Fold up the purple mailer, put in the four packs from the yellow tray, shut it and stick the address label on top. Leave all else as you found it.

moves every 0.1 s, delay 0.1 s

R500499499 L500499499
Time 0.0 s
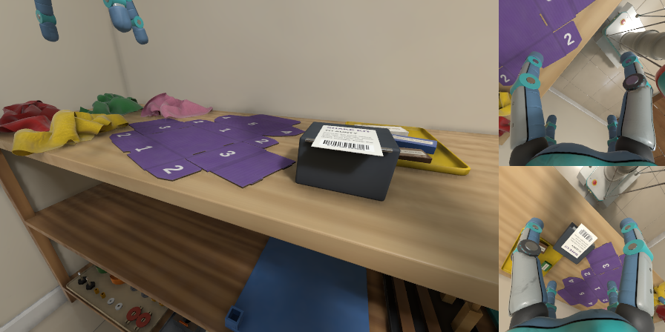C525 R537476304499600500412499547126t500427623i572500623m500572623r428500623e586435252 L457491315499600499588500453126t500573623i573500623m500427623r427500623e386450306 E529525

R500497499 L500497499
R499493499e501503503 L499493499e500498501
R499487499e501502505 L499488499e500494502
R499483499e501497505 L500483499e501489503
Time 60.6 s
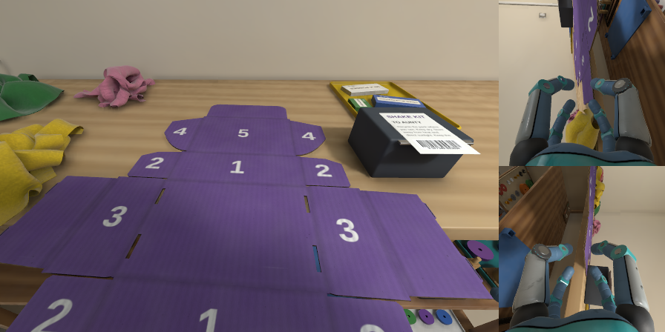C540 R569558265414514549526430566040t500473623i526500623m500526623r474500623e606529170 L428554268575515565539570440037t500526623i524500623m500475623r475500623e407529165 E500540

L499510501r499500500
Li501500500
hold
hold
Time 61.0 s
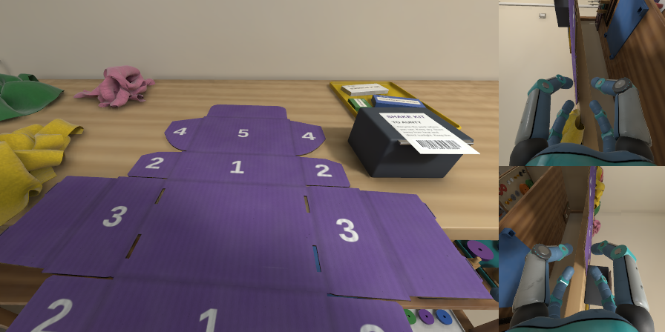C540 R569558265414514549526430566040t500473623i526500623m500526623r474500623e606529170 L427559269575513565540570441040t500527623i527500623m500474623r473500623e409532168 E500540

hold
hold
L499499501
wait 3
R489499507 L509499508
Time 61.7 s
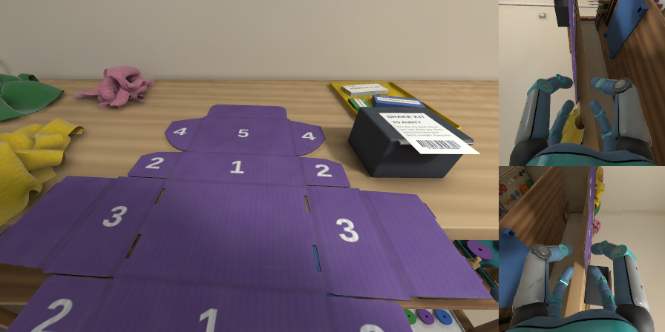C540 R569558265414514549526430566040t500473623i526500623m500526623r474500623e606529170 L427559269575513565539570440040t500527623i527500623m500474623r473500623e408532168 E500540

R479499513t500501500r501500500 L518499515t500499500i498500500m500502500r502500500
R477499514 L520498517i499500500m500501500r501500500
R480499512t500501500i499500500m500499500 L518498515
R483499510t500504499i493500498m500493498r507500498 L514499512t500496499i494500498m500506498r506500498
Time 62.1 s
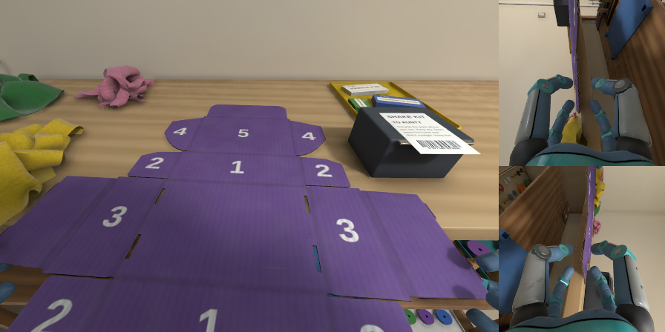C540 R562558269414514549526430566039t500474623i526500623m500526623r474500623e604532173 L433559274575513565539570441038t500526623i526500623m500475623r474500623e410534171 E500540

R487499508t500501500i499500500m500499500r501500500 L511499510t500499500i499500500m500501500r501500500
R493499504t500505499i493500498m500493498r507500498 L506499506
R498499501t500499501i502500501m500502501r498500501 Lm500498501
hold
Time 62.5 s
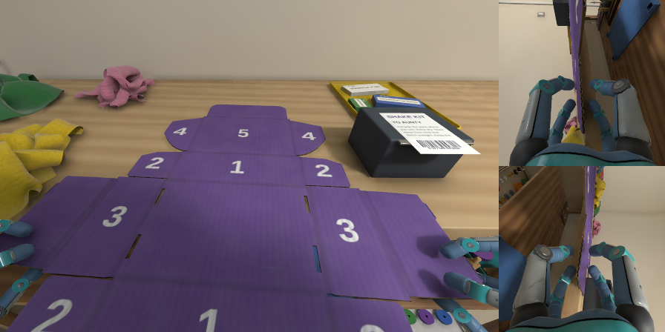C540 R556558273414514549526430566033t500476623i523500622m500523622r477500623e603534176 L438559278575513565539570440034t500524623i524500623m500477623r477500623e410536174 E500540

Rt500502501i498500501m500498501r502500501 Lt500496500i496500500m500504500r504500500
Rt500505500i496500500r504500500 Lt500495500i495500500m500505500r505500500
Rt500506500i495500500m500495500r505500500 Li495500500m500505500r505500500
Rt500506500i495500500m500495500r505500500 Lt500495500i495500500m500505500r505500500
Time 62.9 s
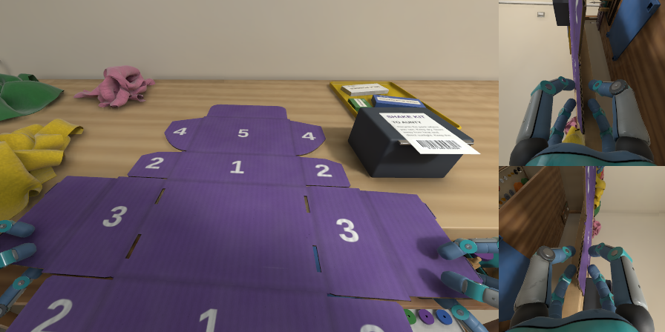C540 R556558273414514549526430566028t500480623i521500623m500521623r480500623e603534176 L438559278575513565539570441029t500521623i521500623m500479623r479500623e410536174 E500540

Rt500505500i495500500m500495500r505500500 Lt500495500i495500500m500505500r505500500
Rt500506500i495500500m500495500r505500500 Lt500495500i495500500m500505500r505500500
Rt500506500i495500500m500495500r506500500 Lt500495500i495500500m500506500r505500500
Rt500506500i495500500m500495500r505500500 Lt500495500i495500500m500506500r505500500
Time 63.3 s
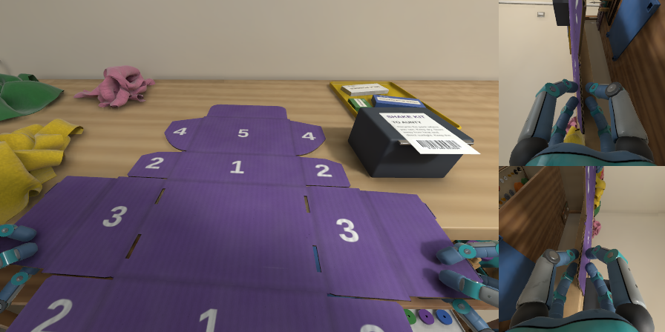C540 R556558273414514549526430566016t500486623i516500623m500516623r485500623e603534176 L438559278575513565539570441018t500516623i516500623m500484623r484500623e410536174 E500540

Rt500506500i495500500m500495500r506500500 Lt500495500i494500500m500506500r505500500
Rt500506500i495500500m500494500r506500500 Lt500495500i494500500m500506500r506500500
Ri494500500m500494500r506500500 Lt500495500i494500499m500502499r506500499
Rt500500499i499500499m500499499r506500499 Lt500495500i499500499m500501499r506500500
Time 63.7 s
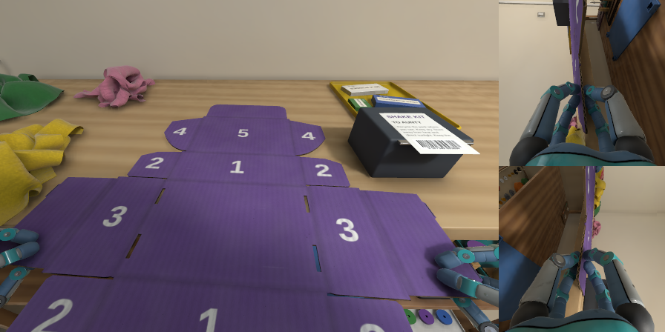C540 R556558273414514549526430566007t500492624i511500624m500512624r490500624e603534176 L438559278575513565540570441008t500510623i511500624m500489624r489500624e410536174 E500540

Rt500504498i497500498m500496498r503500498 Lt500500499
Rt500515491i482500488m500481488r518500488 Lt500490493i482500489m500519489r516500490
Rt500525483i468500476m500468476r530500475 Lt500480485i468500476m500533476r529500476
Rt500530476i462500465m500462464r537500464 Lt500473478i461500464m500539463r536500463
Rt500529476i463500466 Lt500475480i463500466m500538465r535500465
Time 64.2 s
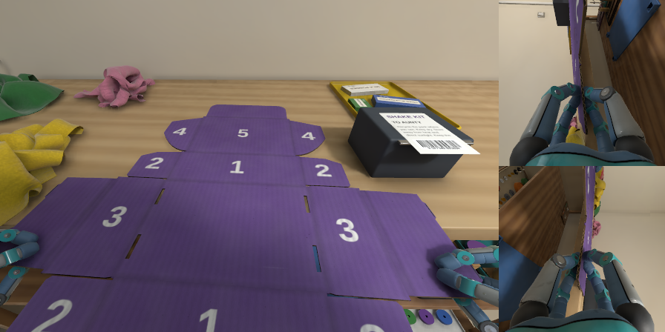C540 R556558273414514549526430566003t500493623i509500623m500510623r493500623e603534176 L438559278575513565540570441003t500507622i509500623m500491623r493500623e410536174 E500540

Rr535500466
Lr534500466
Rt500528477
hold
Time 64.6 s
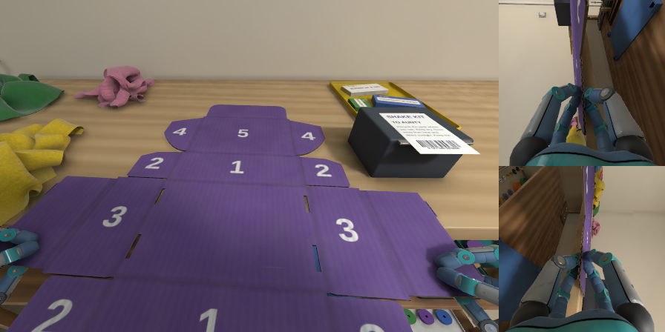C540 R556558273414513549527429566002t500494623i509500623m500509623r494500622e602534176 L438558278575512565540570441002t500507622i509500623m500491623r494500623e411536174 E500540

hold
R501499498501501501500 L499499499501500499500
R501497496503501503500 L499497498503500498500
R500495495505501504500 L499495498505501496500
R500494494506501505500 L498495498507501495500
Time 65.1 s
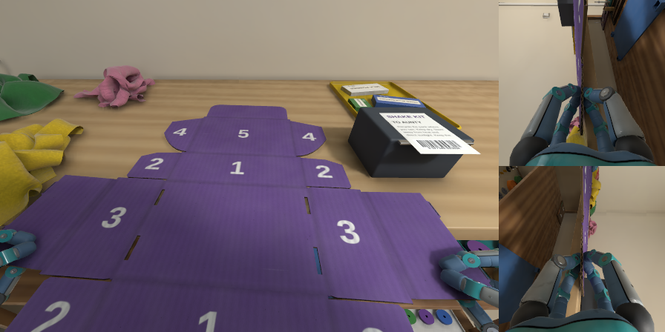C540 R556557272414508550530428563001t500494623i508500622m500509623r494500622e601535175 L438558278575508566542571444001t500506621i508500622m500491623r494500622e412537174 E500540

R500494493506501505500 L498494498507501496500
R500494493506501503500 L498494498506501497500t500478484i467500472m501535470r532500470
R500494495505501502500 L498495498505501498500t500476481i465500467m501537465r534500465
R500495496 L499495499503501499500
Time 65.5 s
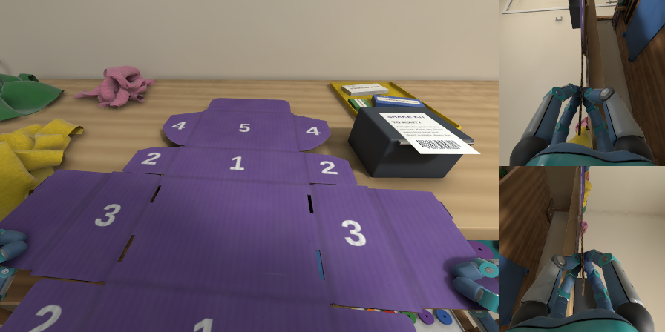C540 R556554269414499552535425556001t500494623i508500623m500508623r494500622e596535172 L438556277576497565545574450001t500506621i508500622m500492623r494500622e415538175 E500540

R501497497501500500500
Lm501537465
hold
hold
R501497500 L499497500
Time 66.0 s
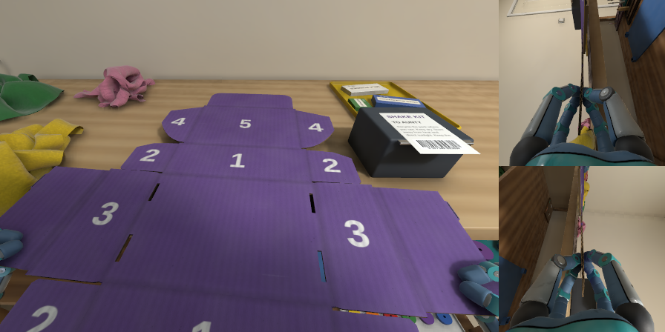C540 R556554268414498552535424555001t500494623i508500623m500508623r494500622e595534171 L438555277577496564545575451001t500506621i508500622m500492623r494500622e415539175 E500540

R501492500e497494500 L499492500e503494501
R500485500e494487501 L499485499e507487502
R500478500e494482500 L499478500e507482501
R501473500e495481499 L499473500e505481500
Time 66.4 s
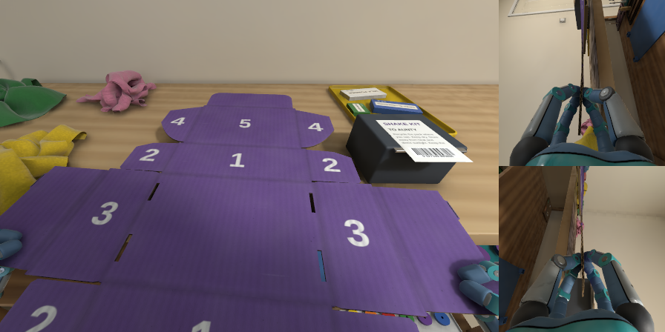C540 R556554268414498552535424555001t500494623i508500623m500508623r494500622e594536171 L438555277577496564545575451001t500506621i508500622m500492623r494500622e416540176 E500540

R501474500e497481499 L499474500e503481500
R501478500e497481500 L499478500e503481501
R501479500e497480500 L499479500e503481501
R501480500e498481500 L499480500e503481501
